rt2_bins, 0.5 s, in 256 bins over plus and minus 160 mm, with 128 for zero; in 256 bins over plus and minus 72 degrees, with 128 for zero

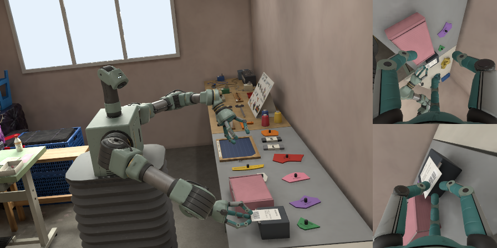R 525 -169 73, 95 -4 -31, -31 2 -95, 23, tips 0 -20 147, 16 10 147, -17 10 147. L 552 198 277, 45 -50 -74, 89 30 33, 80, tips 0 48 147, 42 -24 147, -41 -24 146. Base. Camera 362 -1460 934, -3 95 -32, 99 -1 -11

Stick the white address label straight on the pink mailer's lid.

0 133 128 128 128 128 128 213 128 128 128 128 128 128 128 128 128 128 128 128 128 128 128 112 128 128 128 128 128 128 128 128 128 128 128 128
